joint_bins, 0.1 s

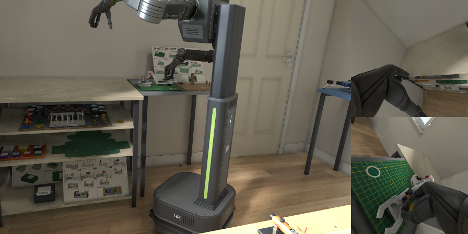R joints -3 38 1 92 70 -65 -74, 442 -336 862, 17 -7 -98, 45 89 2, 9, tips 13 25 104, 13 54 106, 5 38 59, -8 33 53, -18 33 47. L joints -61 74 80 131 80 -76 26, 380 402 1196, 0 0 -100, -100 0 0, 81, tips 13 10 103, 18 -89 104, 3 -90 105, -11 -90 102, -24 -88 86. Torso joints 846. Base. Camera -635 1472 1205, 46 -84 -29, -86 -50 6

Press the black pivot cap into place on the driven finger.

128 129 128 129 128 127 129 28 128 128 128 128 128 128 128 128 128 128 128 128 128 128 129 128 128 128 128 128 128 128 255 128 128 128 128 128 128 128 128 128 128 128 128 128 128 128 128 128 128 128
